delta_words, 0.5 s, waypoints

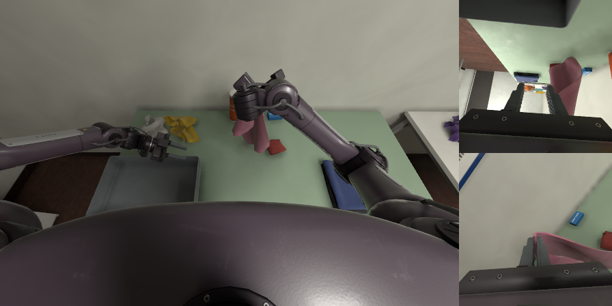R 87 372 461, 20 46 87, 69 56 -46, 4. L -202 595 312, 82 57 0, 0 0 100, 40. Base. Head 0 62. Camera 854, 0 88 47, 100 0 0

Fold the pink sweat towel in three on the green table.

R left 4 up 2 near 2 tipnear 3 ccw 4 tipright 18 close 4 L down 1 tipaway 0 B500500500
